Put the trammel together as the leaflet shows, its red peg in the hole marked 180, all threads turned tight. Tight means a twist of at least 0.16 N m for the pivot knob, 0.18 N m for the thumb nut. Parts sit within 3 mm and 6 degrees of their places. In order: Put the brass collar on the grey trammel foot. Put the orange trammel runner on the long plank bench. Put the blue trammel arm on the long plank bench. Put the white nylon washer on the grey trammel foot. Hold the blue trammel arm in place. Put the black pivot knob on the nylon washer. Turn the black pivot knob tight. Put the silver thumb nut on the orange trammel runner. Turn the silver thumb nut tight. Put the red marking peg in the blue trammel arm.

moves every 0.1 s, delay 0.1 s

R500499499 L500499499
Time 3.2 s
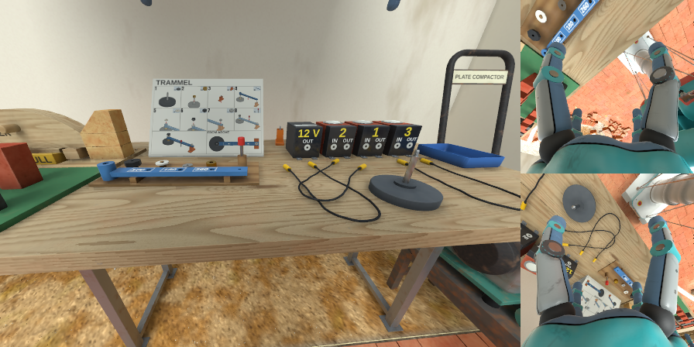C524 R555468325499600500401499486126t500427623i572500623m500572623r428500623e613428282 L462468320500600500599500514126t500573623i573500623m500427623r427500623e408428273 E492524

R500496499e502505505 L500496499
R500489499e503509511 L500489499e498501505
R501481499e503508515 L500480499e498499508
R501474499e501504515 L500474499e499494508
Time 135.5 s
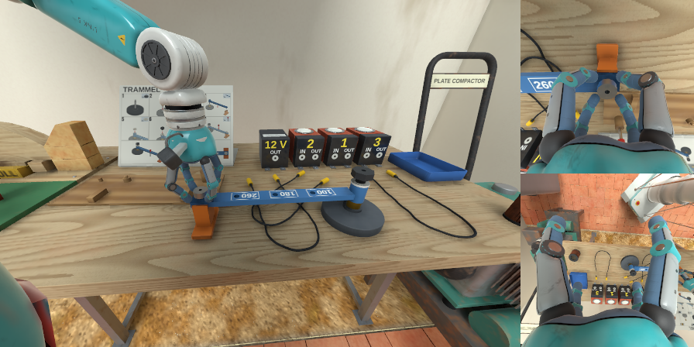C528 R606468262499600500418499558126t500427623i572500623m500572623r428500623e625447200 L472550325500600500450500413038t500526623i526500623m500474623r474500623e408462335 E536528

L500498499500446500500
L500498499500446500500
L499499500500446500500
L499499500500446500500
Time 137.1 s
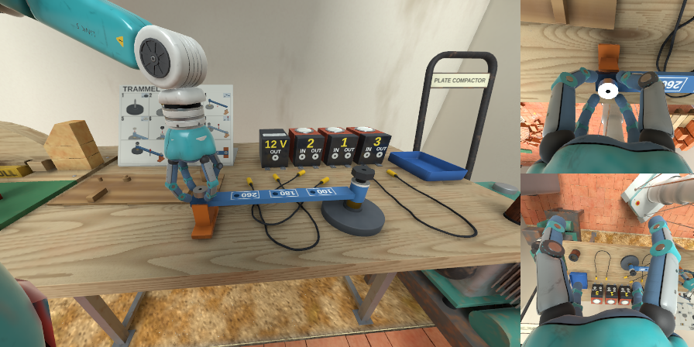C528 R606468262499600500418499558126t500427623i572500623m500572623r428500623e625446200 L472549325500600500547500588038t500526623i526500623m500474623r474500623e406466334 E536528

L499499499500452500500e500501500
L499499500500462500500
L500499500500475500500
L500498499500489500500
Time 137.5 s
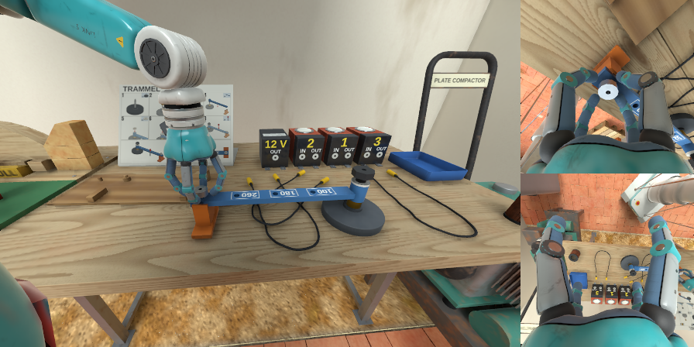C528 R606467262499600500418499558126t500427623i572500623m500572623r428500623e625446200 L472549325500600500485500599038t500526623i526500623m500474623r474500623e406466334 E536528

hold
L500499499500500500500
hold
hold
hold
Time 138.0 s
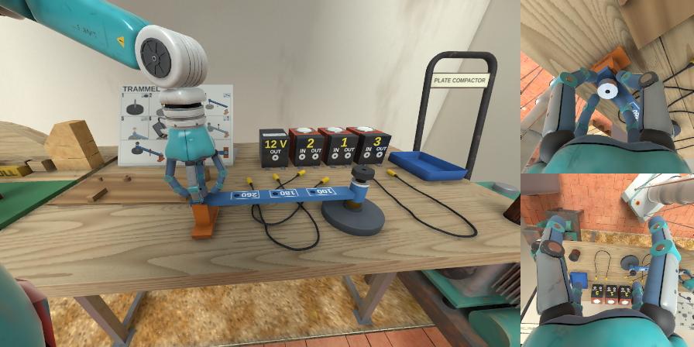C528 R606467262499600500418499558126t500427623i572500623m500572623r428500623e625446200 L472549325500600500480500598038t500526623i526500623m500474623r474500623e406466334 E536528

hold
L499499499
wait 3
Lt500494500i495500500m500505500r505500500
L499499500
Lt500494500i495500500m500505500r505500500
Lt500494500i495500500m500505500r505500500
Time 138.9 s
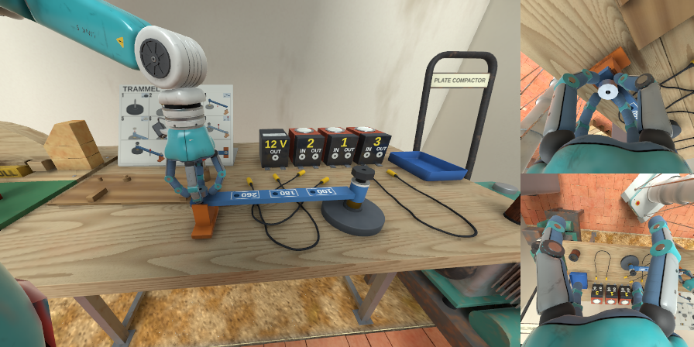C528 R606467262499600500418499558126t500427623i572500623m500572623r428500623e625446200 L472549325500600500480500598028t500520623i522500623m500479623r478500623e406466334 E536528

Lt500494500i495500500m500505500r505500500
Lt500499500i495500500m500505500r500500499
Lt500500499i495500500m500500499r500500499
Lt500494498i496500499m500506498r506500498
Lt500488495i489500494m500513494r515500494
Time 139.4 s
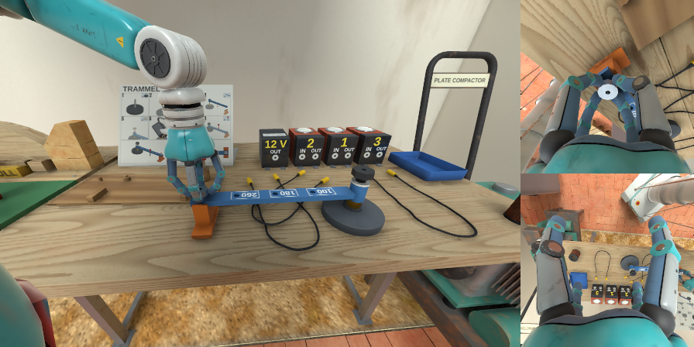C528 R606467262499600500418499558126t500427623i572500623m500572623r428500623e625446200 L472549325500600500480500598024t500518624i517500624m500481624r479500623e406466334 E536528

Lt500485493i484500491m500519491r520500491
L500499499500507500500
L500498499500520500500
L500498499500535500500i486500493
L500498499500547500500e503495501
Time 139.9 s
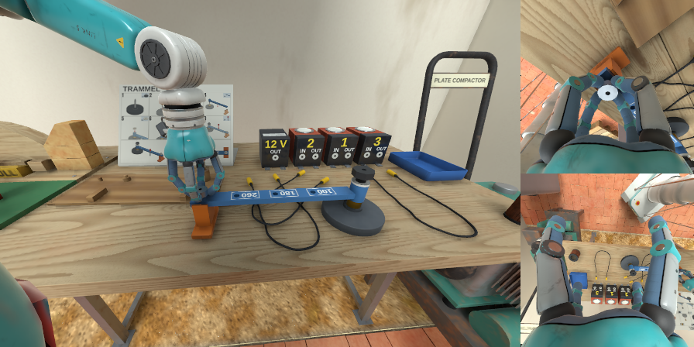C528 R606467262499600500418499558126t500427623i572500623m500572623r428500623e625446200 L472549325500600500500500600022t500517623i516500623m500481623r480500623e406466334 E536528

L500498499500553500500
L500498499500555500500
L500498499500556500500
L499498499500556500500
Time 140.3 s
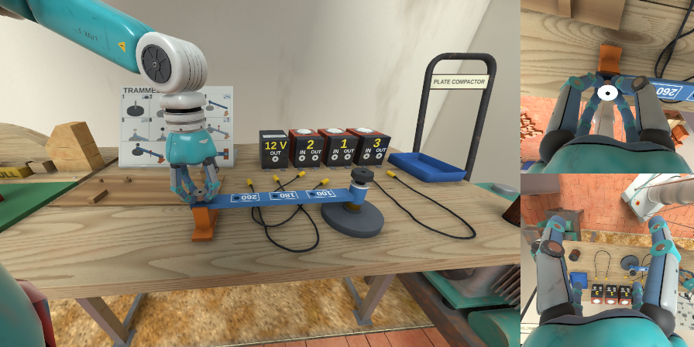C528 R606469262499600500418499558126t500427623i572500623m500572623r428500623e625447200 L472550325500600500570500572022t500517623i516500623m500481623r480500623e406466334 E536528

L499498499500556500500
L499498499501556500500e503495500
L499498500501555500500m499518491
L499498500500555501500m499518491
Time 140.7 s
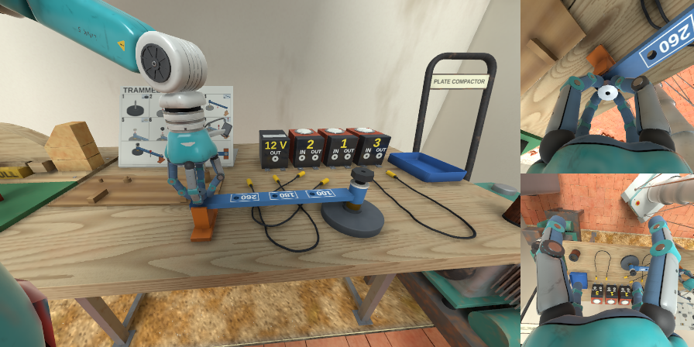C528 R606468262499600500418499558126t500427623i572500623m500572623r428500623e625447200 L472550325500600500600500498022t500517623i516500623m500482623r480500623e407464334 E536528

L499498500500556501500i485500492m498519491r520500491
L499498499500556500500t500485492i483500490m498521488r522500489
L498498499500556500500t500484492i481500489m498523487r524500488e502494500
L498498499500555500500t500483491i480500488m498524486r525500487
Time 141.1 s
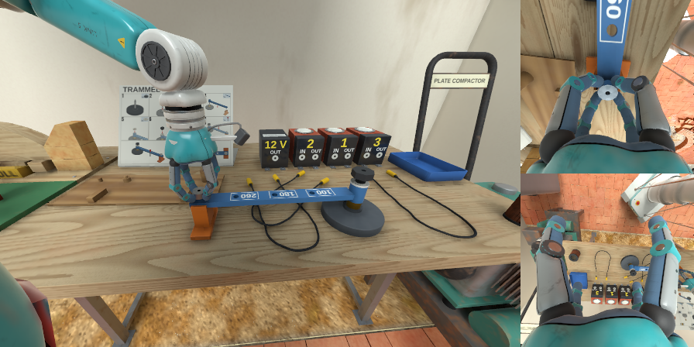C528 R606468262499600500418499558126t500427623i572500623m500572623r428500623e625447200 L472550325500600500567500425021t500517623i516500623m500482623r480500623e408463334 E536528

L498498499500556501500m498524486
L498498499500556501500m498524486
L499498499500556500500m498524486
L499498499500555500500m498524486
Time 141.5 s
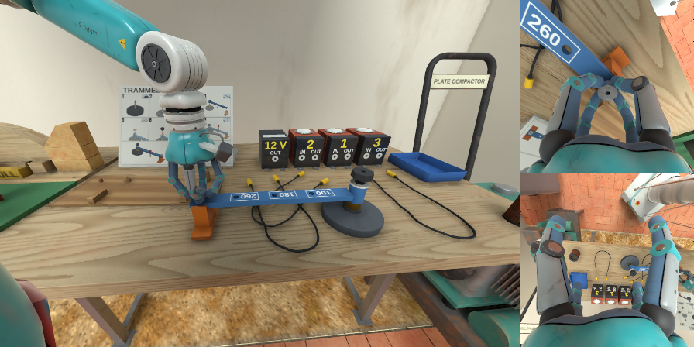C528 R606469262499600500418499558126t500427623i572500623m500572623r428500623e625447200 L472550325500600500491500400021t500516623i516500622m500482623r480500623e408463335 E536528

L499498499500556500500t500486493i483500491m498521489r521500489e502494500
L499498499500556500500t499489494i487500493m498518491r518500491
L500498499500556500500m497518491r519499491
L500498500500556500500m497519491
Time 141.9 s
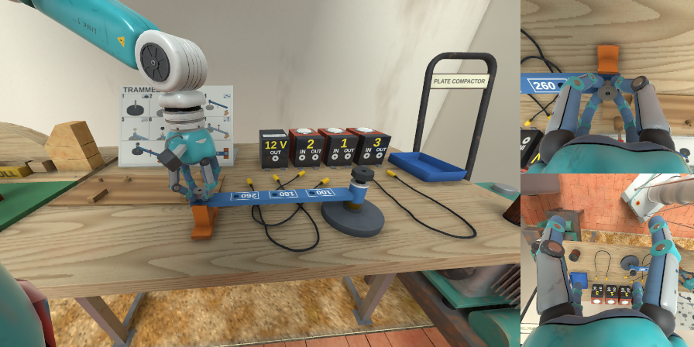C528 R606468262499600500418499558126t500427623i572500623m500572623r428500623e625447200 L472550325500600500421500439021t500516623i516500622m500481623r480500623e409461335 E536528

L500498500500550500500m497518491r519499491
L500498499500539500500m497518491r519499491
L500498499500525500500m497519491r519499491
L500498499500512500500i487499493m497519490
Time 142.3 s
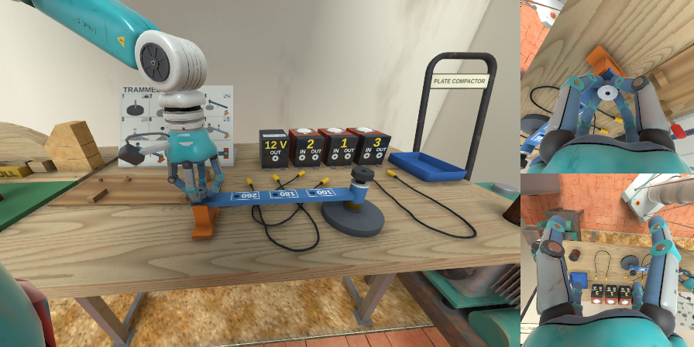C528 R606468262499600500418499558126t500427623i572500623m500572623r428500623e625447200 L472550325500600500400500499022t500516623i516500622m500481623r480500623e409461335 E536528

Li487499493m497519490r519499490
Li487499493m497519490r519499490
Li487499493m497519490r520499490
Lt499488495i487499494m497519491r520499491
Lt499488495i487499494m497519491
L500497499i487499493m497519490r520499490
Lt499488494i487499493m497519490r520499490
Lt499488494i487499493m497519490r520499490
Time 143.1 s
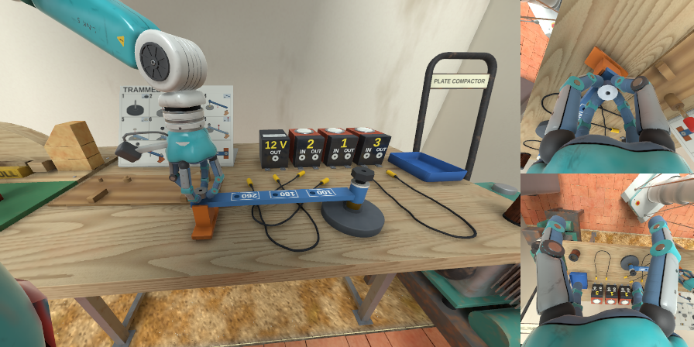C528 R606468262499600500418499558126t500427623i572500623m500572623r428500623e625447200 L472550324500600500400500505022t500516624i516500622m500481623r480500624e409461335 E536528

Lt499488494i487499493m497519490r520499490
Lt499488494i487499493m497519490
Lt499491496i490499495m497514493r516499493
L501498500500498500500t500497499i497500499m499505498r506500498
L501498500500496500500t500501500i501500500m500499500r499500500
L500498500500492500500t500502500i502500500m500498500r498500500
L500498501500488500500t500503500i503500500m500497500r497500500e502497500
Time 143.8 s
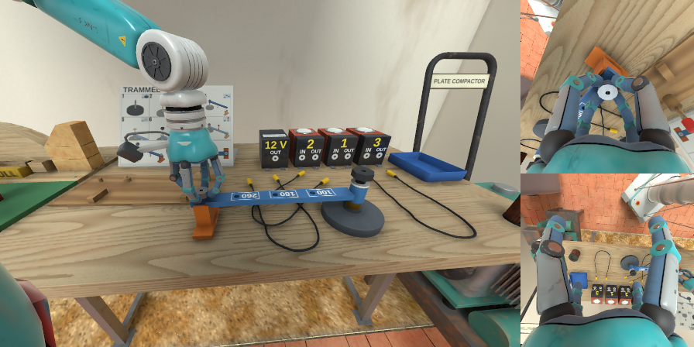C528 R606468262499600500418499558126t500427623i572500623m500572623r428500623e625447200 L472550325500600500400500499026t500519624i518500623m500479624r478500624e409461335 E536528

L500499501500478500500t500504500i504500500m500496500r496500500
L500499500500467500500t500507499i508500499m500494499r495500499
L499499499500457500500i506500500m500496499r497500499
L499499499500450500500
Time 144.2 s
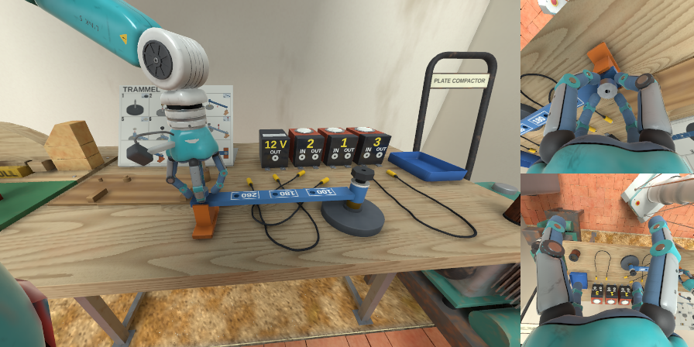C528 R606468262499600500418499558126t500427623i572500623m500572623r428500623e625447200 L473549325500600500411500455037t500525623i525500623m500475623r474500623e409460335 E536528

L499499499500447500500
L499499499501447500500e499501500
L499499499501446500500
L500498500500446499500
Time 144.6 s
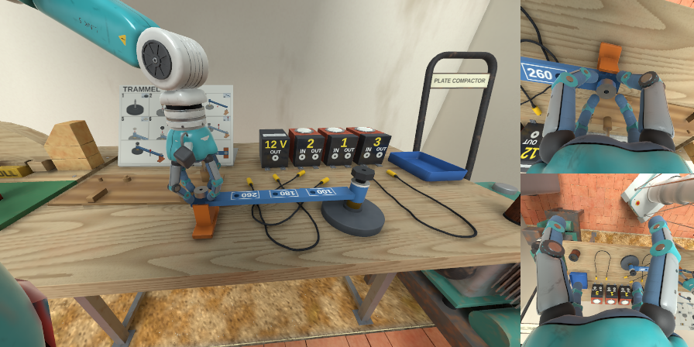C528 R606468262499600500418499558126t500427623i572500623m500572623r428500623e625446200 L472549325500600500469500405039t500526623i526500623m500474623r474500623e409461335 E536528

L499498500500446499500
L499499500500447500500e500501500
L500499499500447500500
L500499499500446500500
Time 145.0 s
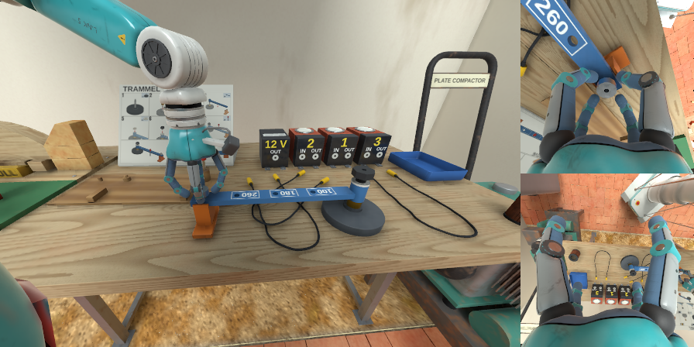C528 R606467262499600500418499558126t500427623i572500623m500572623r428500623e625446200 L473549325500600500546500411039t500526623i526500623m500474623r474500623e408462335 E536528

L499499499500446500500
L499499500501446499500e499500500
L500499500501447499500
L500499499500447500500
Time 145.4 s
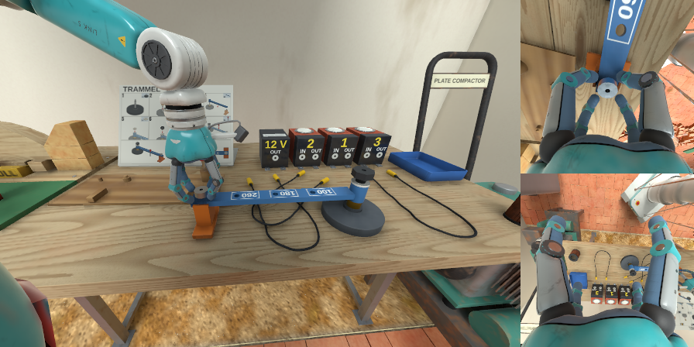C528 R606468262499600500418499558126t500427623i572500623m500572623r428500623e625447200 L473550325500600500595500470039t500526623i526500623m500474623r474500623e407464334 E536528

L499499499500446500500
L500498500500446499500
L499499499500447499500e499502499
L499499499500446500500
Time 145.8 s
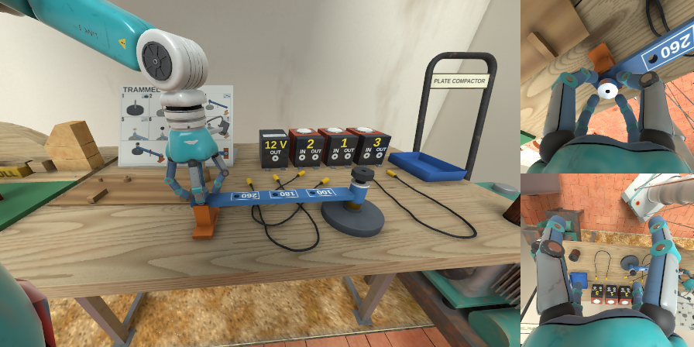C528 R606468262499600500418499558126t500427623i572500623m500572623r428500623e625447200 L473550325500600500589500546039t500526623i526500623m500474623r474500623e407465334 E536528

L500498499500446500500
L500498500500446500500
L499499500500446500500e499502500
L499499499500448500500
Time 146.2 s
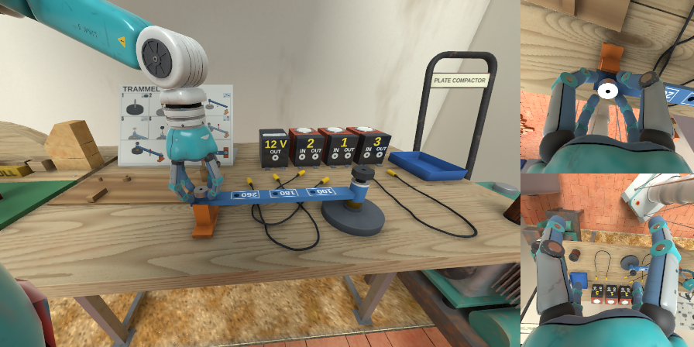C528 R606468262499600500418499558126t500427623i572500623m500572623r428500623e625446200 L472549325500600500529500596039t500526623i526500623m500474623r474500623e406466334 E536528

L500499499501457500500
L500499499501468500500
L500499500500483500500
hold
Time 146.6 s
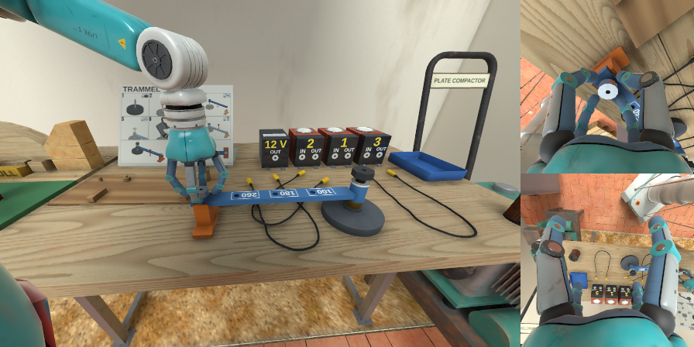C528 R606468262499600500418499558126t500427623i572500623m500572623r428500623e625447200 L472549325500600500481500598039t500526623i526500623m500474623r474500623e406467334 E536528

L500498499500499500500
hold
hold
L499499500t500496500i496500500m500503500r504500500
Lt500495500i495500500m500504500r505500500
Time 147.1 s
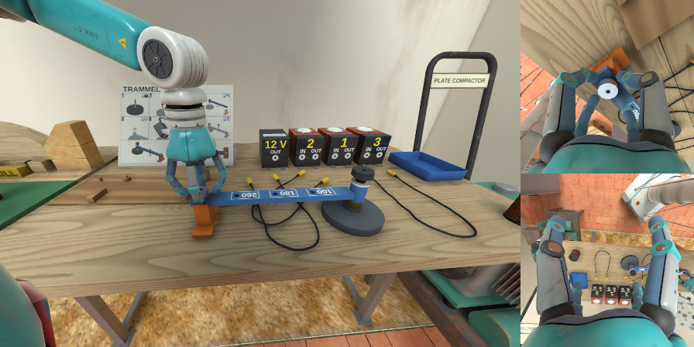C528 R606468262499600500418499558126t500427623i572500623m500572623r428500623e625447200 L473549325500600500480500598038t500525623i525500623m500474623r474500623e406467334 E536528

Lt500495500m500504500
Lt500495500i495500500m500504500r505500500
Lt500495500i495500500m500504500r505500500
Lt500495500i495500500m500504500r505500500
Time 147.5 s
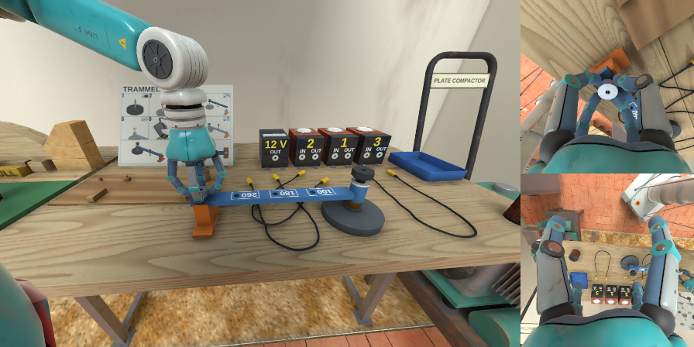C528 R606468262499600500418499558126t500427623i572500623m500572623r428500623e625447200 L472549325500600500480500598026t500519623i519500623m500479623r480500623e406467334 E536528

Lt500495500i495500500m500504500r501500500
Lt500500499i497500500m500502500
Lt500491496i488500494m500512495r513500494
Lt500485492i479500488m500521489r523500488
L500499499500502500500t500483491i478500486m500522487r524500486
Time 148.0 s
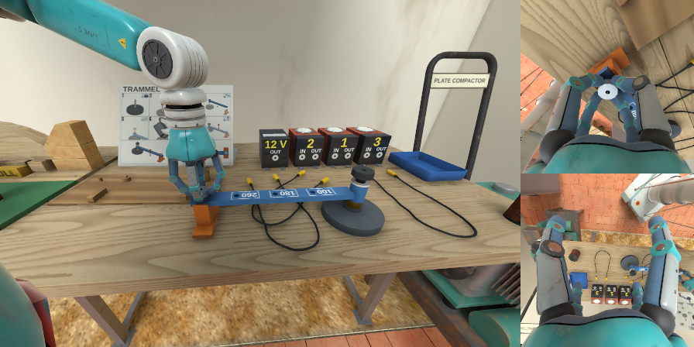C528 R606468262499600500418499558126t500427623i572500623m500572623r428500623e625447200 L472549325500600500480500598021t500516623i516500623m500482623r481500623e406467334 E536528

L500498499500514500500i479500487m500521488r523500487e501495501
L500498499500527500500
L500498499500540500500
L500498499500548500500
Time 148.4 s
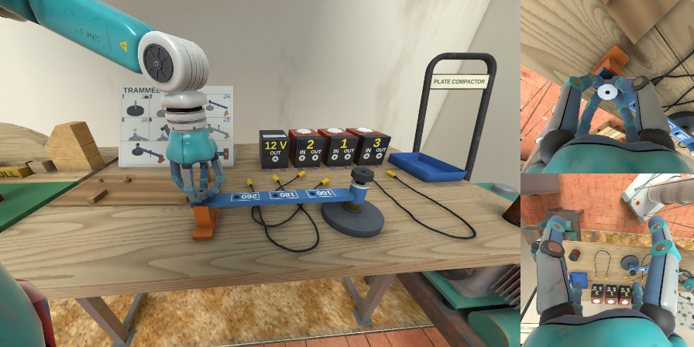C528 R606469262499600500418499558126t500427623i572500623m500572623r428500623e625447200 L473550325500600500516500599020t500516623i516500623m500482622r482500623e407467334 E536528

L500498499500551500500
L499498499500551500500
L499498499500551500500e503494500
L499498499500552500500
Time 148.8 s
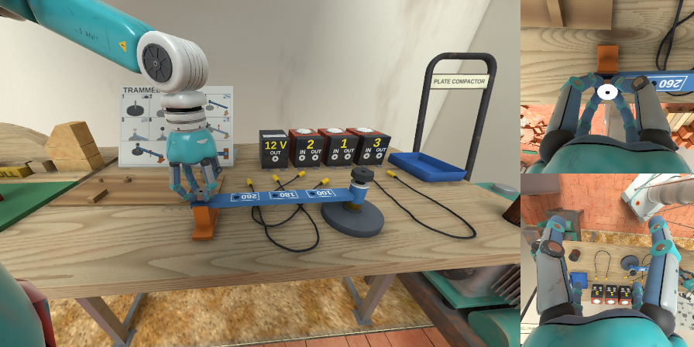C528 R606468262499600500418499558126t500427623i572500623m500572623r428500623e625447200 L473550325500600500579500561020t500516623i516500623m500482622r482500623e407466334 E536528

L499498499500552501500
L500498500500552501500
L500498500500552500500
L499498499500552500500
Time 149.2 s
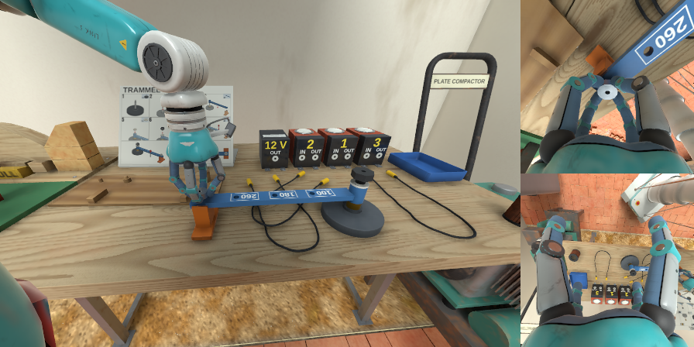C528 R606468262499600500418499558126t500427623i572500623m500572623r428500623e625447200 L473550325500600500599500489020t500516623i516500623m500482622r482500623e407465334 E536528

L499498499500551500500e502495500
L499498499500552501500
L500498499500552501500
L499498499500552500500
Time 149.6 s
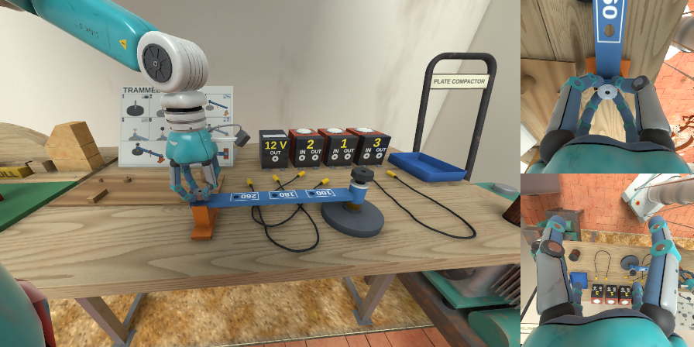C528 R606468262499600500418499558126t500427623i572500623m500572623r428500623e625447200 L473550325500600500564500424020t500516623i516500623m500482622r482500623e408464335 E536528

L499498499500552500500
L499498499500552500500
L500498499500552500500e503495500
L500498500500552500500
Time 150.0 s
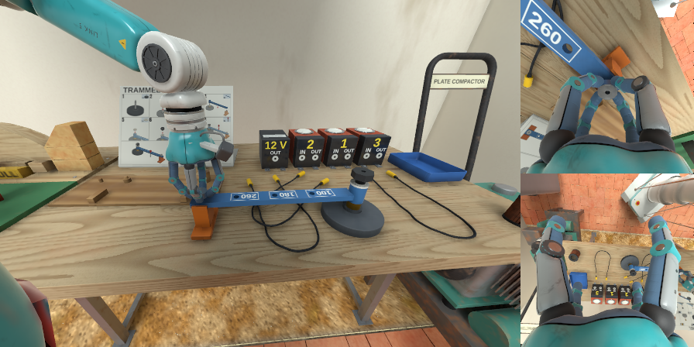C528 R606468262499600500418499558126t500427623i572500623m500572623r428500623e625447200 L472550325500600500493500400020t500516623i516500623m500482622r482500623e408462335 E536528

L500498500500551500500
L500498500500550500500
L500498499501546500500
L500498499501540500500t500484491i478501487m499522487r524501487
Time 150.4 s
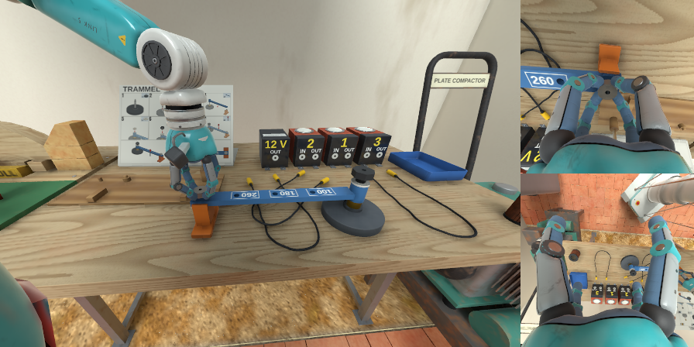C528 R606468262499600500418499558126t500427623i572500623m500572623r428500623e625446200 L472550325500600500429500429020t500516623i516500622m500482622r482500623e409461335 E536528

L500498499500533500500t500482489i476501484m499525484r527501484e503497500
L500498499500527500500t500480487i473501482m499527482r529501481
L500498499500520500500t500479487i472501481m499529481r531501480
L500498499500514500500m499529481
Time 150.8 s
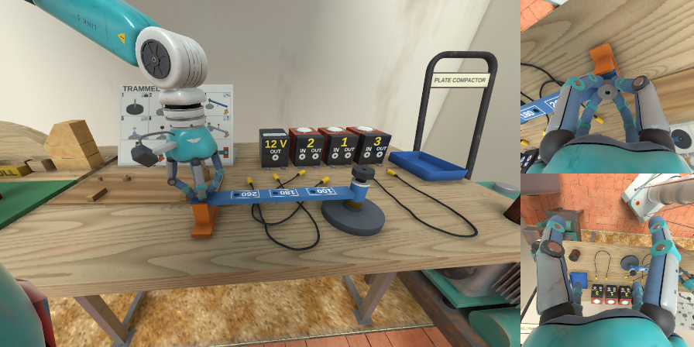C528 R606467262499600500418499558126t500427623i572500623m500572623r428500623e625446200 L472549325500600500407500462020t500516623i515500622m500482622r482500623e409460334 E536528

L501498499500508500500m499529481
Lm499529481
Lm499528481
Lm499528481
Lt500484491i478500487m499523487r524501486
L501497499t500494497i492500496m500508496r509500496
Lt500501500i501500500m500499500r499500500
L500496499t500502500i502500500m500498500r498500500
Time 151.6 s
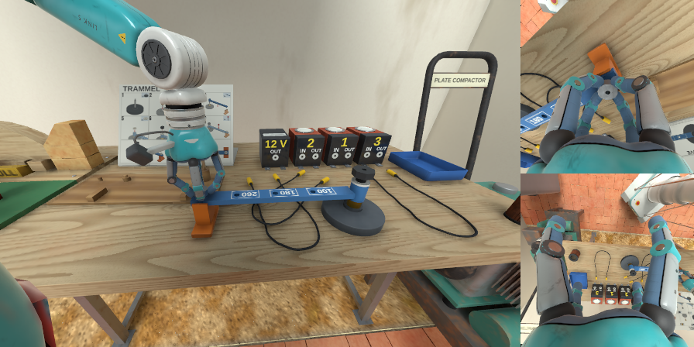C528 R606467262499600500418499558126t500427623i572500623m500572623r428500623e625446200 L472549325500600500405500468022t500517623i516500623m500482623r481500623e409460335 E536528

L500495499t500503500i503500500m500497500r497500500
L500490499t500503500i504500500m500496500r497500500
L499483500t500507499i507500500m500494500r494500499
L498479504t500506500i507500500m500496500r496500500
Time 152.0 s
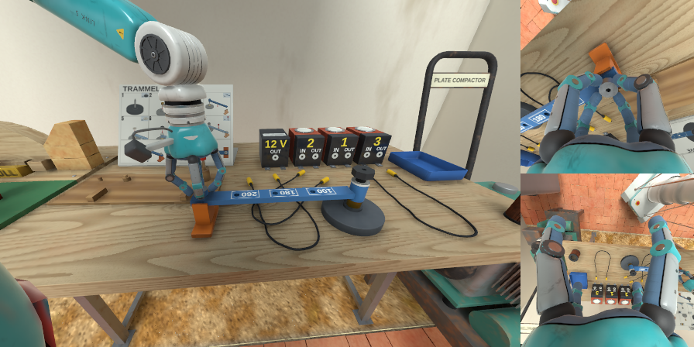C528 R606467262499600500418499558126t500427623i572500623m500572623r428500623e625446200 L473546325500600500405500469030t500521623i520500623m500478623r477500623e408458334 E536528

L496479510500498500500m500497500
L493479524500488500500
L489478538500476500500
L487480548500465500500e490492492
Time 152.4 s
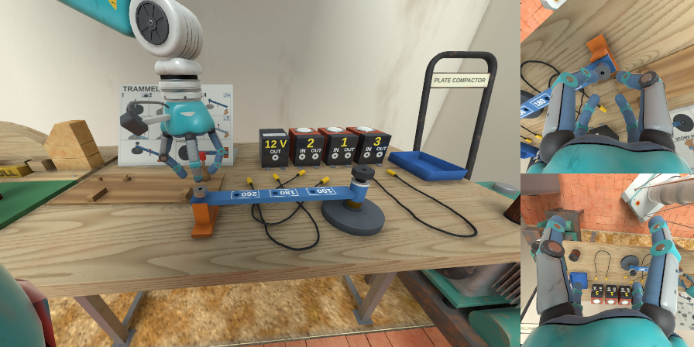C528 R606467262499600500418499558126t500427623i572500623m500572623r428500623e625446200 L471537333500600500409500458038t500526623i526500623m500474623r474500623e402454330 E536528

L485483553500458500500e495493495
L485489557500455500500
L485495555500458500500
L487501546500471500500
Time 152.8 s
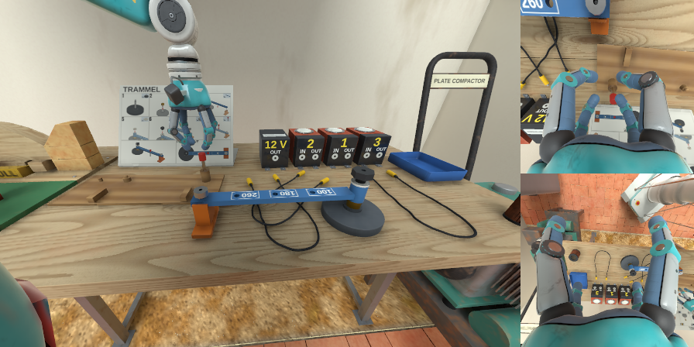C528 R606468262499600500418499558126t500427623i572500623m500572623r428500623e625447200 L465532356500600500450500413039t500526623i526500623m500474623r474500623e401453329 E536528

L490505536501484500500
L494509520501494500500
L498512507
L499508501
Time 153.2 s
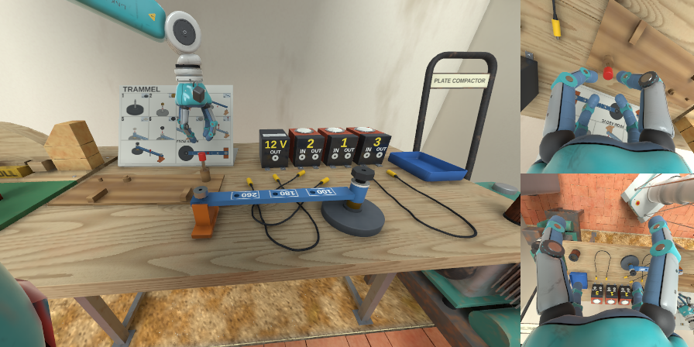C528 R606468262499600500418499558126t500427623i572500623m500572623r428500623e625447200 L461535369500600500470500405039t500526623i526500623m500474623r474500623e404456331 E536528

hold
hold
hold
L499504499
L499510500
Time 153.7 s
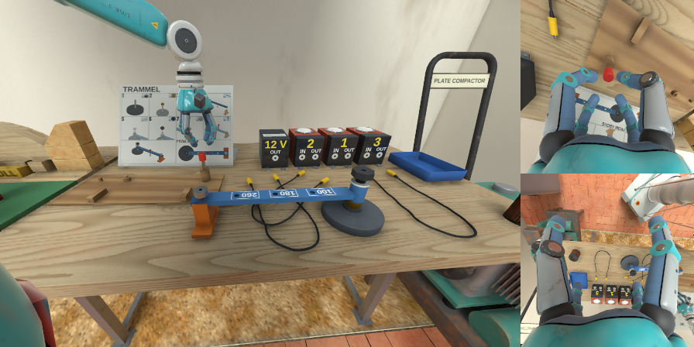C528 R606468262499600500418499558126t500427623i572500623m500572623r428500623e625447200 L461537369500600500470500405039t500526623i526500623m500474623r474500623e404456331 E536528

L498517500
L499520500
L499518500
L499512499
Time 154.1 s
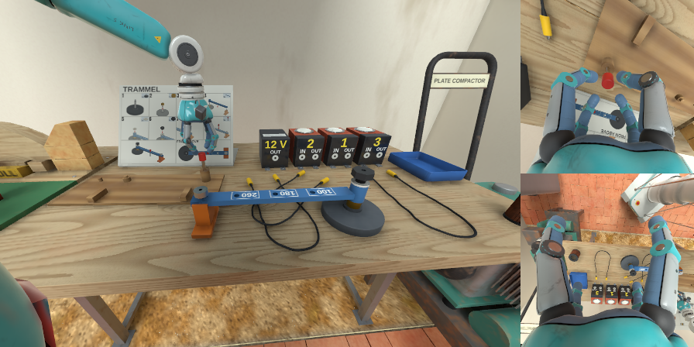C528 R606468262499600500418499558126t500427623i572500623m500572623r428500623e625447200 L461545369500600500470500405039t500526623i526500623m500474623r474500623e406460333 E536528

L499506499
L500501499
hold
hold
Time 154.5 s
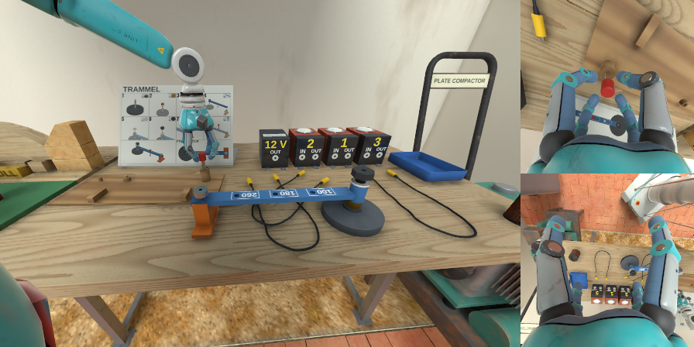C528 R606468262499600500418499558126t500427623i572500623m500572623r428500623e625447200 L461548369500600500470500405039t500526623i526500623m500474623r474500623e406460333 E536528

Lt500495500i496500500m500504500r505500500
hold
Lt500495500i496500500m500504500r506500500
Lt500495500i496500500m500504500r506500500
Lt500495500i496500500m500504500r506500500
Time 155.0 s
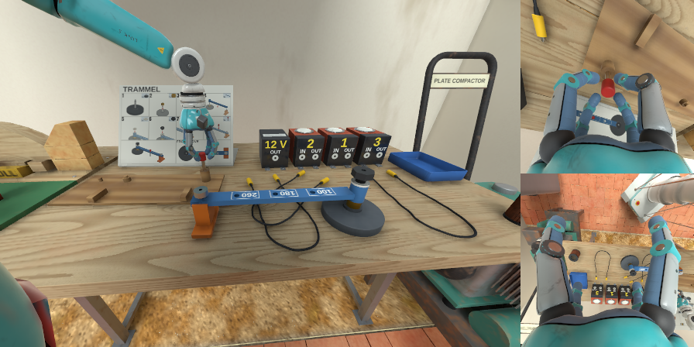C528 R606468262499600500418499558126t500427623i572500623m500572623r428500623e625447200 L461548369500600500470500405029t500521623i522500623m500478623r479500623e406460333 E536528

Lt500495500i496500500m500504500r506500500
Lt500495500i496500500m500504500r506500499
Lt500495500i496500500m500504500r506500499
Lt500495500i495500500m500504500r506500500
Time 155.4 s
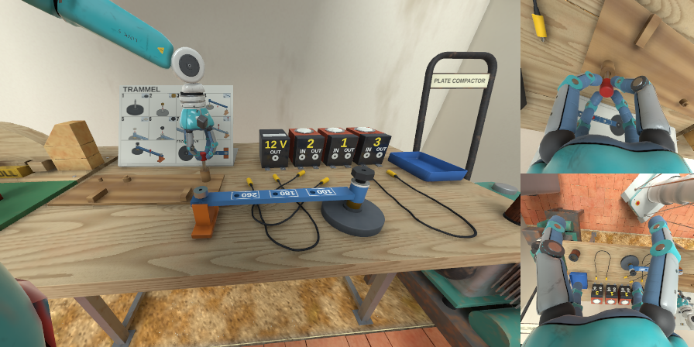C528 R606468262499600500418499558126t500427623i572500623m500572623r428500623e625447200 L461548369500600500470500405019t500514623i518500623m500482623r486500623e406460333 E536528

Lt500499500i499500500m500501500r501500500
Lt500496497i493500497m500507497r507500496
Lt500491495i487500493m500513493r513500492
Lt500489493i483500491m500517491r516500490
